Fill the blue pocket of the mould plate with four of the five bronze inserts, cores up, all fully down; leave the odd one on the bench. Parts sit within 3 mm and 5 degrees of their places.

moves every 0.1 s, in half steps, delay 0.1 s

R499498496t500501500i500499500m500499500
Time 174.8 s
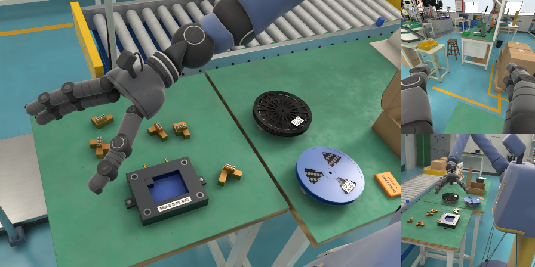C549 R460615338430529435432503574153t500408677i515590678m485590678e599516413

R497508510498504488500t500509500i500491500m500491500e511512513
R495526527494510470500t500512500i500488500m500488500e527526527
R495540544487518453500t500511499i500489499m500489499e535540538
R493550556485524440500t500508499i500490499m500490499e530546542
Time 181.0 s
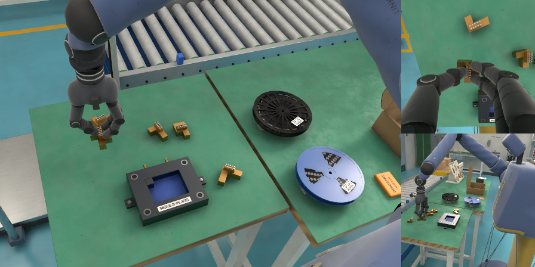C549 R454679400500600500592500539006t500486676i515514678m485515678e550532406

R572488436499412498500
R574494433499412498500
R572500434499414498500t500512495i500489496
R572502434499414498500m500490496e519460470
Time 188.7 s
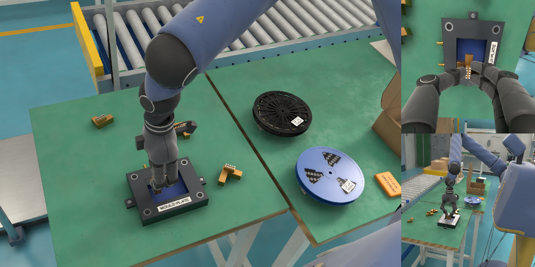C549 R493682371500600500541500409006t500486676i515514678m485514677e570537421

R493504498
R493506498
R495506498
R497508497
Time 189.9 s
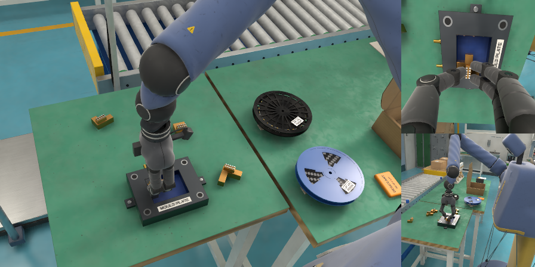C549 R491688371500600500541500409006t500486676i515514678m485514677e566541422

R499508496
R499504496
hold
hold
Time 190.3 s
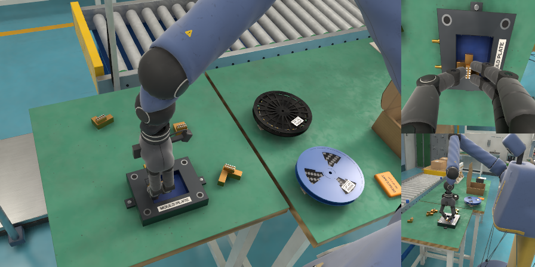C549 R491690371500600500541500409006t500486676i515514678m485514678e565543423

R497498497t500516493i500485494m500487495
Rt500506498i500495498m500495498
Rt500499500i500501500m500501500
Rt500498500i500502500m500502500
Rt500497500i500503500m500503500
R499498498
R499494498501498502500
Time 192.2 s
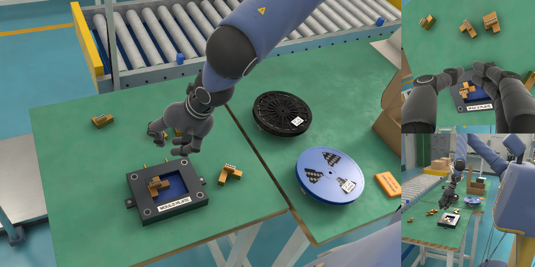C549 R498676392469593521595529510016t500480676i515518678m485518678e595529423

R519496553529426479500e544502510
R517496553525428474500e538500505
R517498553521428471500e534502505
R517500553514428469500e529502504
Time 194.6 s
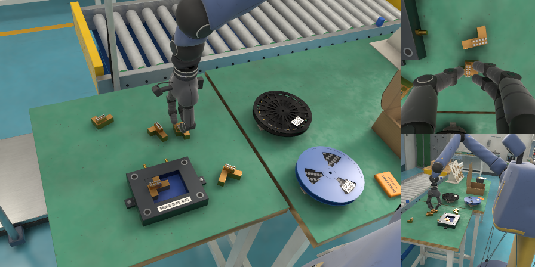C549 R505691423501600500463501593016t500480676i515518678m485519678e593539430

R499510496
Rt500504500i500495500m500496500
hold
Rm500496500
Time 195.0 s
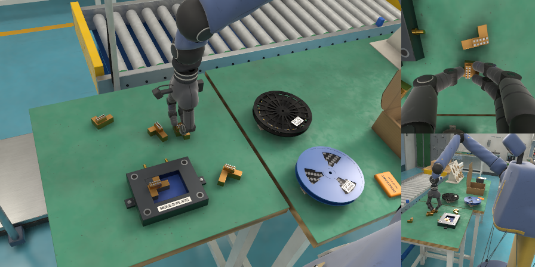C549 R505693423500600500464500593015t500481676i515518678m485518678e593540430

Rt500504500i500501500m500496500
Rt500501500i500499500m500499500
Rt500509496i500492497m500493497
Rt500517492i500485494m500486494
Rt500522489i500482492m500483492
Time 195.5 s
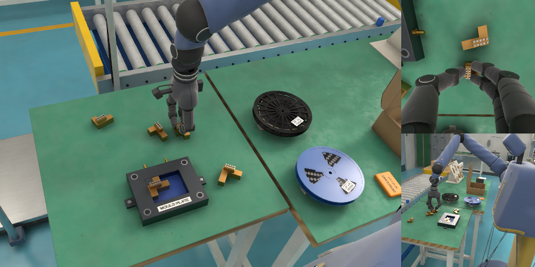C549 R505693423500600500463501593008t500484676i515514677m485515677e593540430

Ri500483493
hold
Rm500484494
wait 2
R501486497
R501464497502502499500
R499430492503514501500
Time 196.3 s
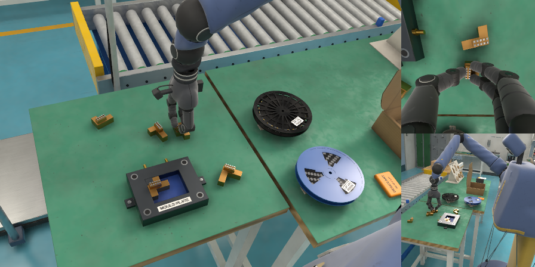C549 R505693423500600499463501593006t500485675i515513677m485514677e593540430

R496406478501530502500e527454475
R492412450500550500500
R485434418499566498500
R480464397499574498500e487530517
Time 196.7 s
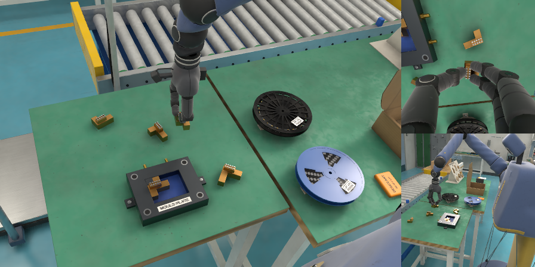C549 R504677418499600500483500599006t500485675i515513677m485514677e598531426

R479484389500574500500e485576546
R481494388500574500500e470584545
R482496392500574500500e452550520
R481500388498572501500e440522498
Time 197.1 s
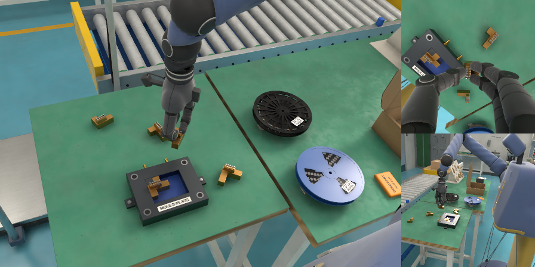C549 R500672397500600501536499593006t500485675i515513677m485514677e594541431

R481504388498572501500e435514490
R483518395499572498500e429524492
R484530408500568500500e428534494
R488540438498550501500e447536500
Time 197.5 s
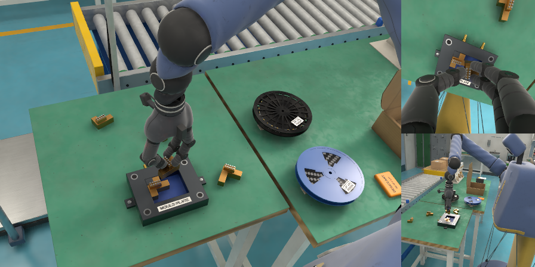C549 R497674374500600501578499563006t500485675i515513677m485514677e579545429

R495540470498530501500
R499526492498514501500
hold
R499498498
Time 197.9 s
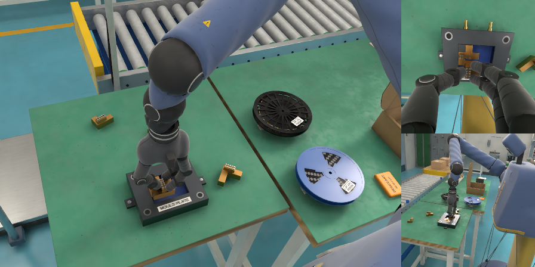C549 R495682366500600500591500541006t500485675i515513677m485514677e571551430

hold
hold
R501498497499498498500
R501502497499498496500
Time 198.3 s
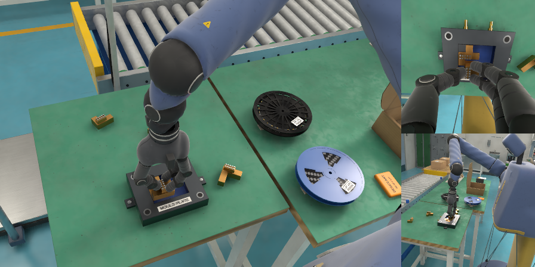C549 R495682366500600500591500541006t500485675i515513677m485514677e571551430

R501506497
R501508497
R501508497499500498500
R499506498t500519491m500484493
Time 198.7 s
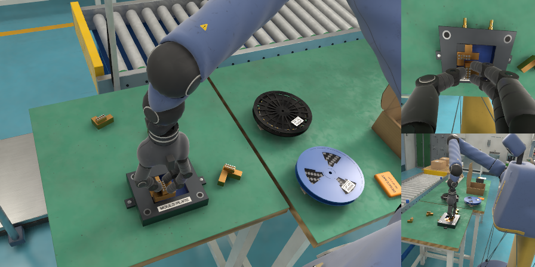C549 R496684366502600499591499541006t500485675i515513677m485514677e570553430

R499506498
R499508498
R499510496
R499508496
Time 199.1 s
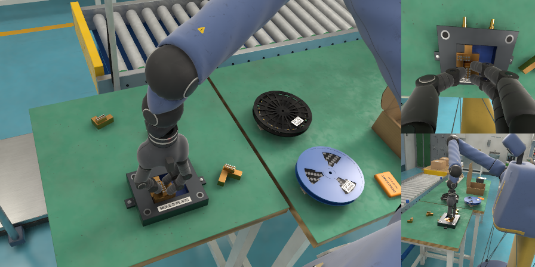C549 R496686366502600499591499541006t500485675i515513677m485514677e569554430

R497506497
R497506497
R499506496
R499506496
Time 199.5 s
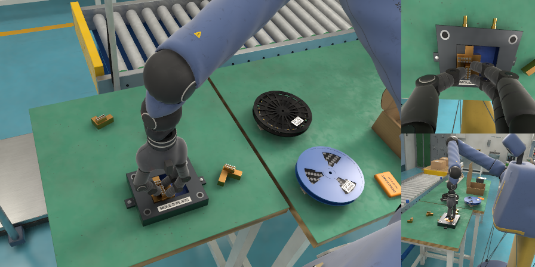C549 R495688366502600499591498541006t500485675i515513677m485514677e568556431

R499504496
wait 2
R499498496t500517493i500486494m500486494
Rt500507498i500494498m500494498
Rt500499500i500501500m500501500
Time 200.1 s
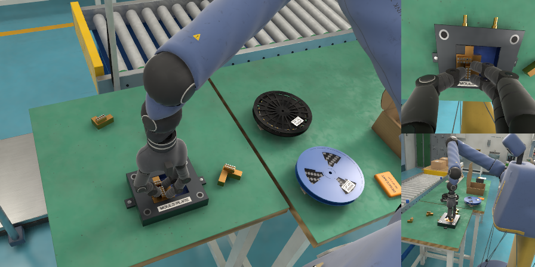C549 R495690366502600499591498541006t500485675i515513677m485514677e567557431

Rt500498500i500502500m500502500
R499498496
hold
hold
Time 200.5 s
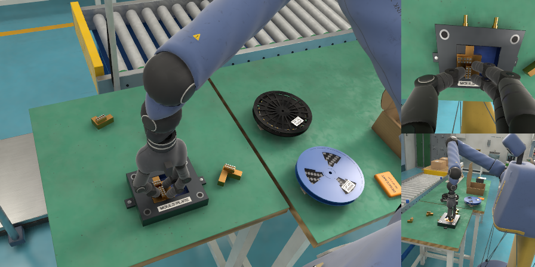C549 R495689366502600499591498541011t500483675i515516678m485517678e567557431

hold
R499476498501502502500
R500454500502510506500
R500444513508536516500i500500499m500500499e551466505
R497450527510562526500t500499500i500501500m500501500e564474511
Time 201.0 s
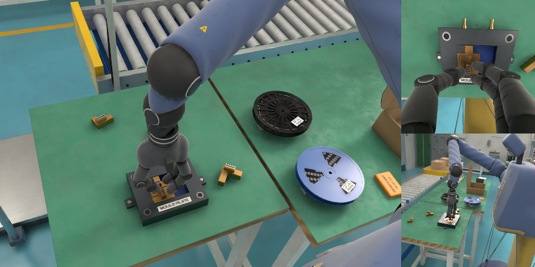C549 R495684367499600500593501536011t500483675i515516677m485516678e570554431

R496462542508576533500t500498501i500502501m500502501e573490520
R494474553505580537500t500497501i500502501m500502501e570504524
R492484560502580535500e562514524
R491490563498580535500i500501500e555518523
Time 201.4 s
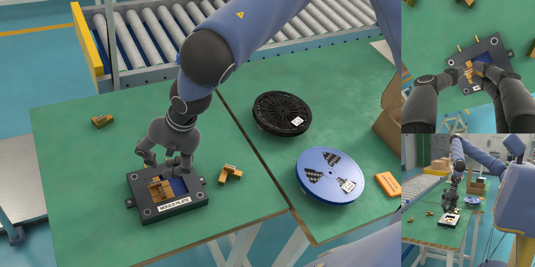C549 R494677377478597511596523483014t500481676i515518678m485518678e583551434

R489494564493580532500e551524522
R490496565487582530500e545526520
R490498567484580525500e541528519
R490498567480580522500e538526518
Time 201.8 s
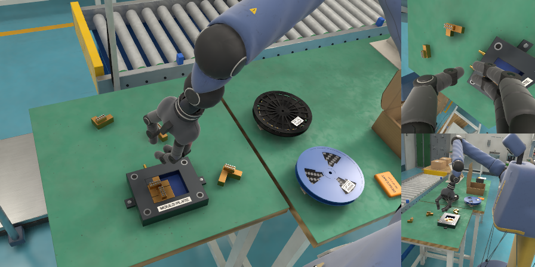C549 R491676391467592521563538432016t500480676i515518678m485518678e594555438

R488498568476582515500e529526515
R487496569472582510500e524524513
R485496569470580506500e517522511
R487500569470580500500e506524511
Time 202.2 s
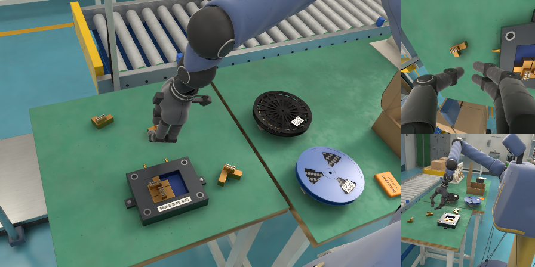C549 R489676406471593522510526404016t500480676i515518678m485518678e600559441

R488506566468580494500e492524507
R485510565469580490500e476506498
R486518560469580486500e459496492
R487526552472576482500e451506494
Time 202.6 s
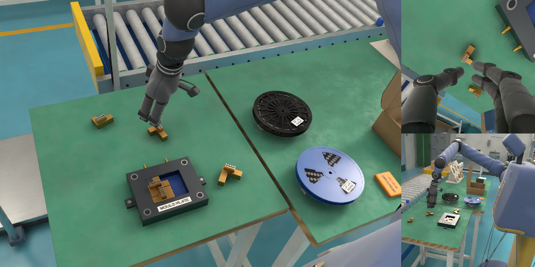C549 R487678420486598512455504411016t500480676i515518678m485518678e598562442

R493530532479562484500e452502492
R495528517486544486500e458498490
R498514505493522492500e475500494
R499502498499508498500
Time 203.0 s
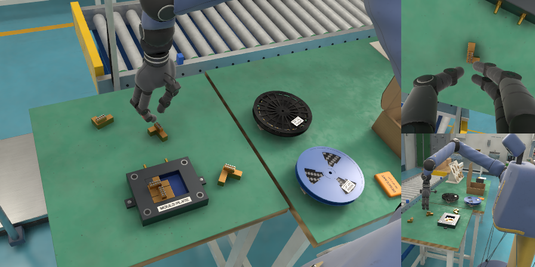C549 R486685427500600500423500436016t500480676i515518678m485518678e589561439

R501496497
hold
R501500496
R505506485500502500500
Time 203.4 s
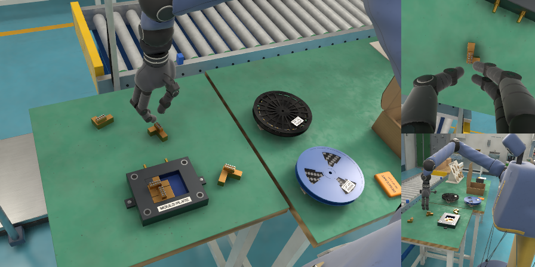C549 R486685427500600501422500437016t500480676i515518678m485518678e588561439

R510514475499504498500
R511520473
R509524478500502500500
R504524488
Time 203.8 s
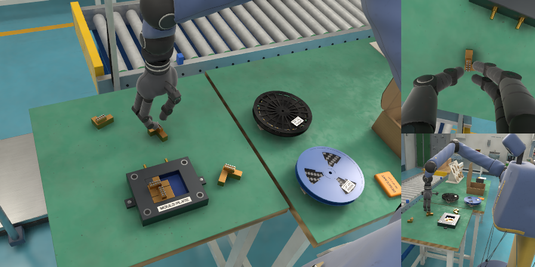C549 R488688422500600500421500438016t500480676i515518678m485518678e588563440

R502522495
R499518498
R499514498
R499506496
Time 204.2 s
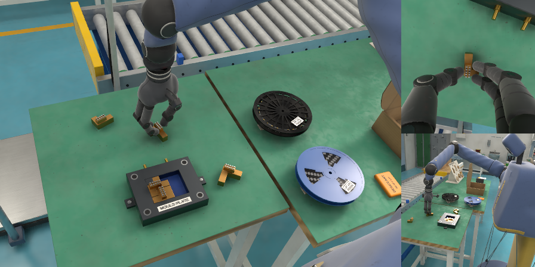C549 R488693422500600500421500439015t500480676i515518678m485518678e588567441

hold
R501504497m500502501
Rt500504500i500496500m500498501
Ri500495500m500497501
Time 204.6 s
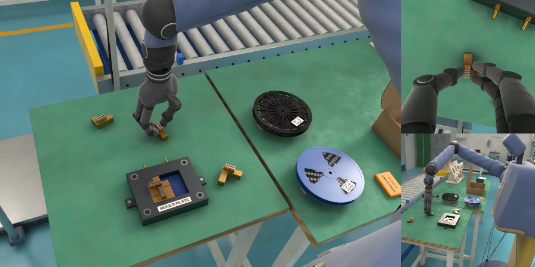C549 R488693422499600500421500439015t500480676i515518678m485517677e588567441

Rt500505500
Rt500499500i500495500m500496501
Ri500495500m500496500
Ri500500499m500496501
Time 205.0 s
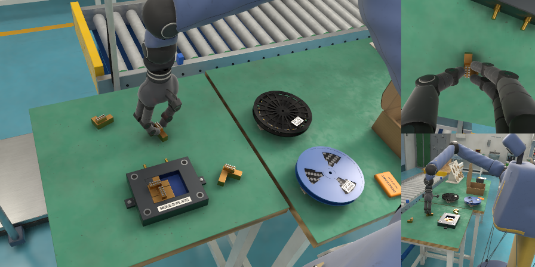C549 R488693422499600500421500439011t500481677i515514678m485514678e588567441

Ri500501499m500496500
Rt500502499i500498499m500501500
Rt500511496i500491498m500495498
Rt500519492i500484495m500488495
Rt500524489i500481492m500483493
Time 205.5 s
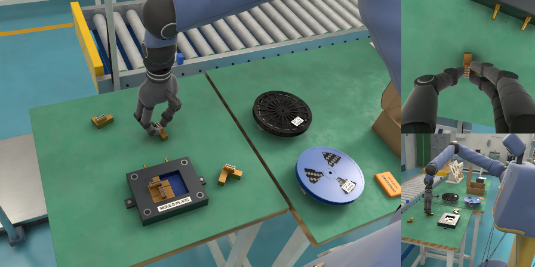C549 R488693422499600500421500439009t500481676i515513678m485513677e588567441

Ri500481491
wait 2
R501486497499498498500
R501466497499490498500e501476491
R500446494502464499500e505456485
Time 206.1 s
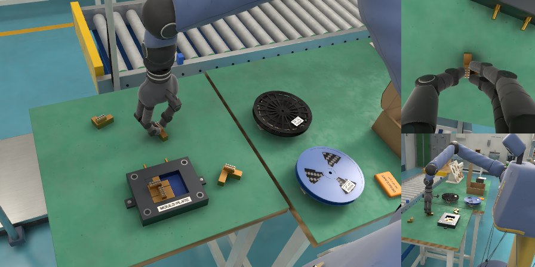C549 R488693422500600500421500439006t500483676i515511678m485512677e588567441

R503434484502436499500e506446481
R505432473500420500500e510442480
R510438462499414498500e509442478
R514452450499412498500e507450478
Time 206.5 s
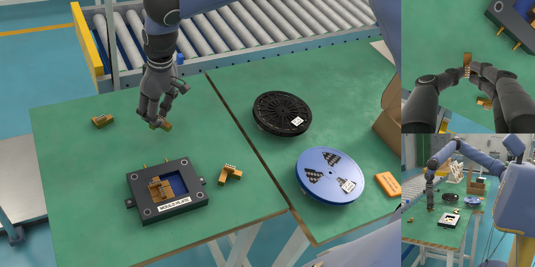C549 R489681419500600500451500413006t500483676i515511678m485512677e590556437

R515462441499412498500e506456481
R517474436499412498500e502464482
R520480431499412498500e500468483
R521490429499412498500e499474485
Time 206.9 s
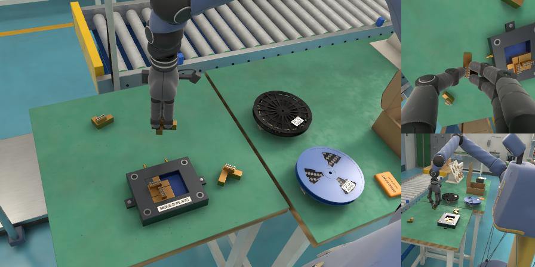C549 R492673408500600501512501401006t500483676i515511678m485512677e590546433

R519494429497414499500e495476487
R519498429497412499500e493478486
R520496431500414500500e493478486
R522498430500414500500e491482486
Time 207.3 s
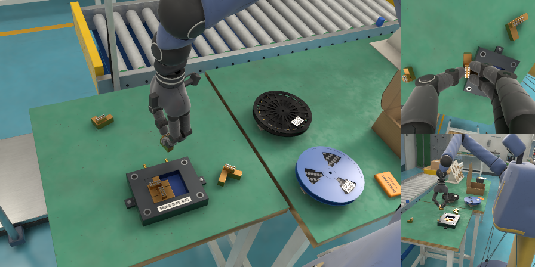C549 R497672394500600500569500428006t500483676i515511678m485512677e589539429

R520500431499412498500e486482486
R520506431499412498500e483488487
R519512434499414498500e479492489
R519522440497416499500e476498492
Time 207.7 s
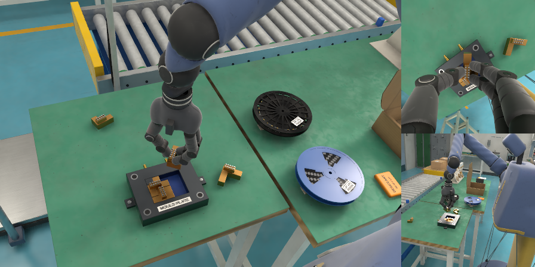C549 R501673380500600501599500483006t500483676i515511678m485512677e585535425

R514530450497422499500e473508497
R509534471500446500500e478518504
R503532486500470500500e484522508
R501518496500486500500e493516509
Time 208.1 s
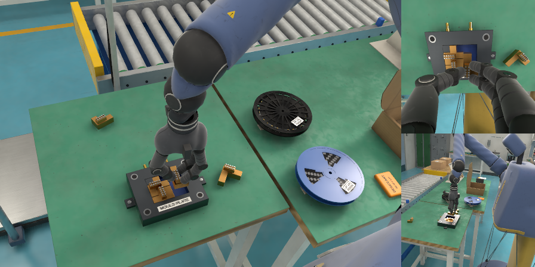C549 R504679370500600501593500536006t500483676i515511678m485512677e579535424

R499504498e500508506
Rt500521490i500480491e506504504
R501496497500502500500
R499496498
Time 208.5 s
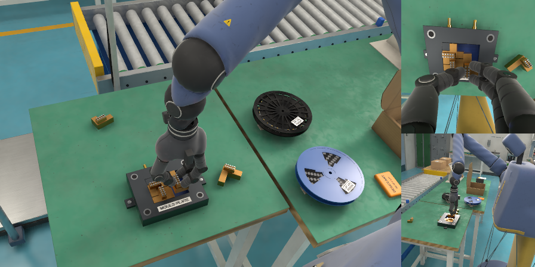C549 R505682370500600501591500541006t500483676i515511678m485512677e578537424

R499500496499502498500
R500506494499504498500
R501508496
R501508496500504500500
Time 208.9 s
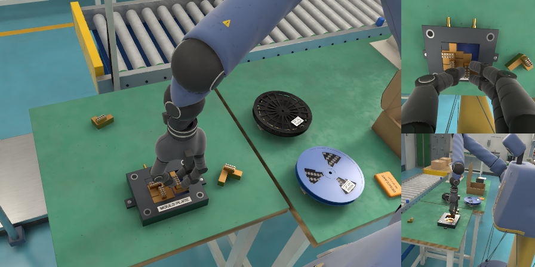C549 R505683369501600500592499540006t500483676i515511678m485512677e577538424

R499506498
R499508498
R499508498
R499508496
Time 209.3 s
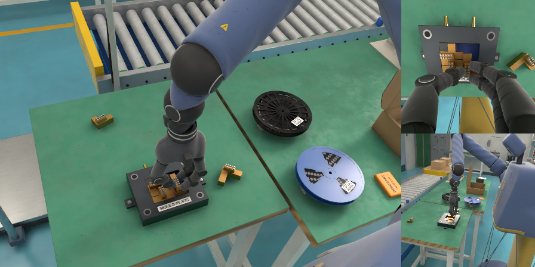C549 R505685369501600500592499538006t500483676i515511678m485512677e576540425

R499506496
R498506494
R498506494
R498506494e491506499
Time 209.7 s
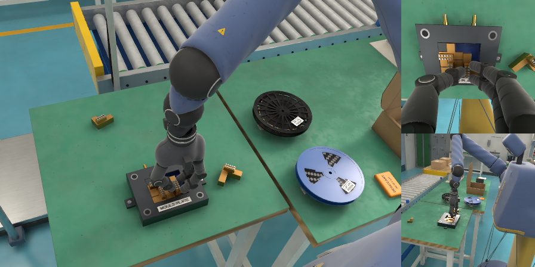C549 R505688369501600500592499538006t500483676i515511678m485512677e575541426

R498508494e491504499
R500508494
hold
R499496498500500500500
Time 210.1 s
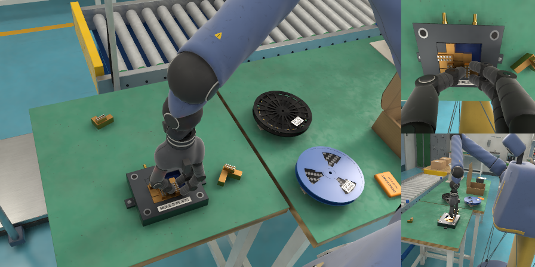C549 R504690369501600500592499538006t500483676i515511678m485512677e573542426

R499496496
hold
hold
hold
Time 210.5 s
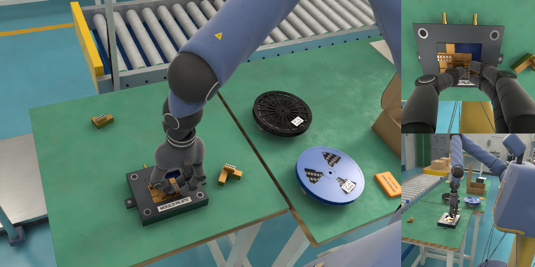C549 R504689369501600500593499538006t500483676i515511678m485512677e573542425

hold
R501498496t500519492i500482492m500485494
Rt500509497i500492497m500493498
R500496494t500499500i500501500m500501500
Rt500498500i500502500m500502500
Rt500497500i500503500m500503500
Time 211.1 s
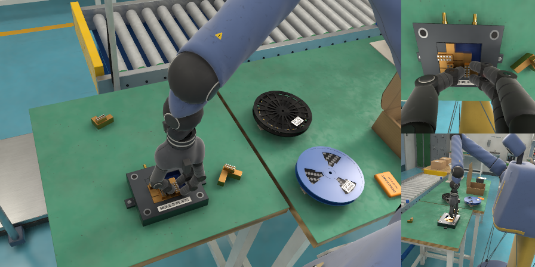C549 R504689369501600500593499538009t500482677i515513678m485513678e573542426

Rt500498500
Rt500498500m500501500
Rt500498500
Rt500497500
hold
hold
Rt500496501
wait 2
R497482499500498500500
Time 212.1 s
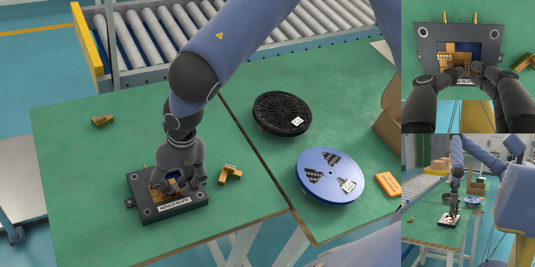C549 R505689369501600500592499538012t500481675i515515678m485515678e573542426

R499462498501496502500t500496502
R522448507507480508500t500498501i500501500m500501500
R556448520512460515500t500502500i500503500m500502500
R582462534514448516500i500504500m500503500e623466511
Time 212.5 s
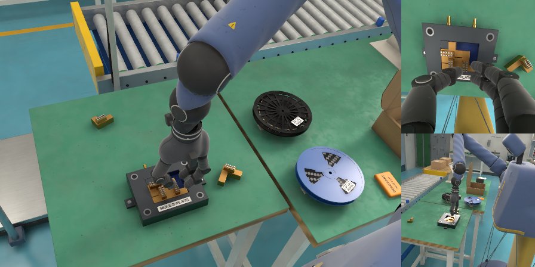C549 R507682370497600503588501547016t500477677i515515678m485516678e579537425

R591480539515446512500i500503500
R568490529512460504500
R535496515506478500500
R512498504503490497500
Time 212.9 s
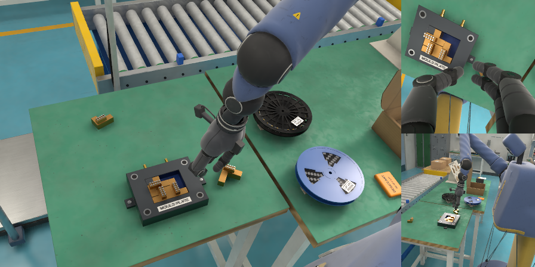C549 R523678377487599509568502573016t500480676i515518678m485518678e602532427

R507500502501494496500
R510498503501494497500
R512498504501494497500
R511498502501494497500
